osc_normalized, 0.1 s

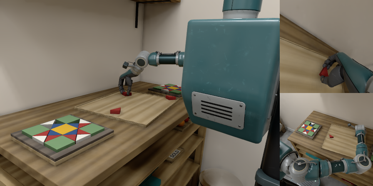R 702 -308 31, 4 -1 -100, 100 -5 4, 27, tips 15 25 125, 25 65 126, 7 67 126, -10 40 66, -22 39 59. Base. Camera -108 495 330, 64 -73 -26, -74 -67 5

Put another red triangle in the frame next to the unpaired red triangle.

[-0.001, 0.002, 0.011, 0.000, 0.000, 0.000, 0.74, 0.003, 0.024, -0.001, -0.001, 0.014, -0.004, 0.000, -0.015, -0.001, 0.000, 0.000, -0.010, 0.005, 0.000, -0.006, 0.000, 0.000, 0.000]
